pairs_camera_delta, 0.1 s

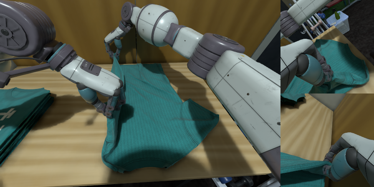R -160 -242 727, 0 68 74, -99 -12 10, 0, tips 23 51 151, 30 71 154, 6 69 152. L -94 54 347, 1 72 69, -100 3 -2, 0, tips 20 -48 154, 30 -57 153, 6 -64 155. Base. Head -3 44. Camera 431, 0 -72 -70

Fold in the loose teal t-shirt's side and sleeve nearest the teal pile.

R: position x=-18 y=-2 z=-4 rotation rx=-1.4 ry=+0.4 rz=+0.0 thumb thumb_x=+0 thumb_y=+9 thumb_z=-3 index index_x=-1 index_y=-8 index_z=-3 middle middle_x=+0 middle_y=-1 middle_z=-1 | L: position x=-27 y=-3 z=-6 rotation rx=+1.9 ry=-0.8 rz=+0.0 grip=+1 thumb thumb_x=+3 thumb_y=-21 thumb_z=-8 index index_x=-2 index_y=+9 index_z=-4 middle middle_x=+0 middle_y=+6 middle_z=-3 | base forward=+0 left=+0 turn_left=+0.0
